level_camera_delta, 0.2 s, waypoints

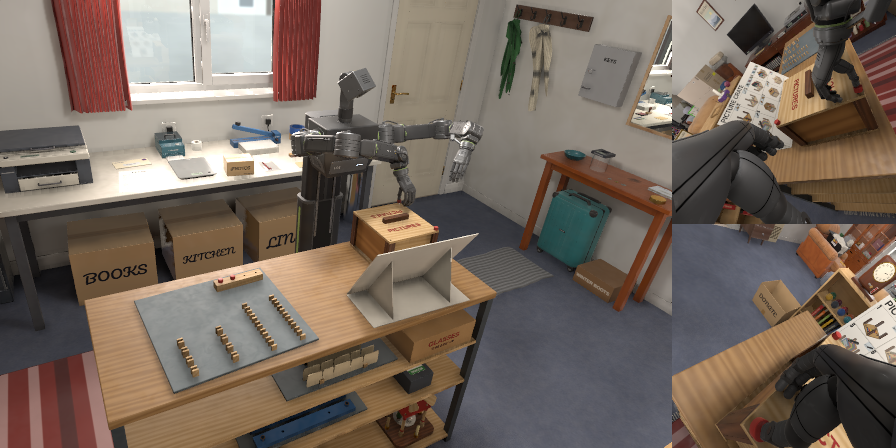R 372 891 1860, -11 98 13, 70 17 -69, 33, tips 11 13 105, 18 59 105, 4 59 105, -10 59 102, -23 60 92. L 579 780 1915, 0 100 -1, 48 0 88, 81, tips 13 10 103, 18 -89 104, 3 -90 105, -11 -90 102, -24 -88 86. Base. Camera 1079, 4 48 87, 100 -9 0

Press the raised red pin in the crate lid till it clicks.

R501512497496501498484t508532491i500500501m500500500r500499500l500500500 L503501498500500500500 B500500500
